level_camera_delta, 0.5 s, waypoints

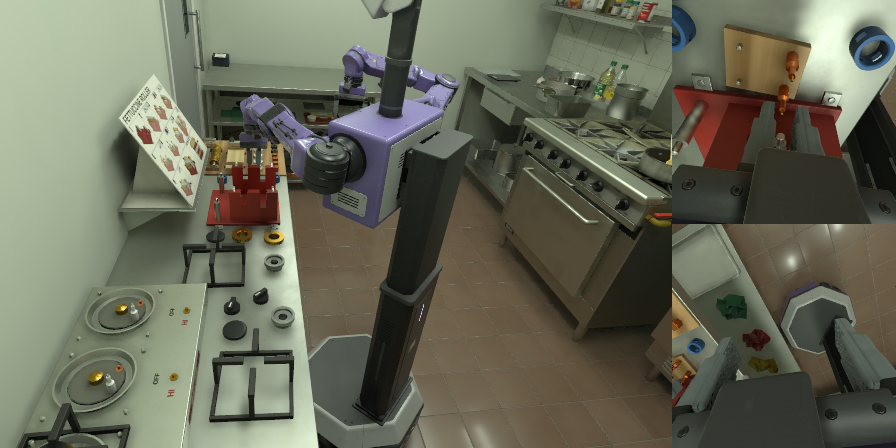R 97 524 1535, 0 100 0, 100 0 -9, 94. L -239 687 1379, 3 97 -24, 99 0 10, 19. Base. Camera 771, 5 55 83, 100 -9 0

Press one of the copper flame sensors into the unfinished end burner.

R500500500 L500525494500501501500 B500500500
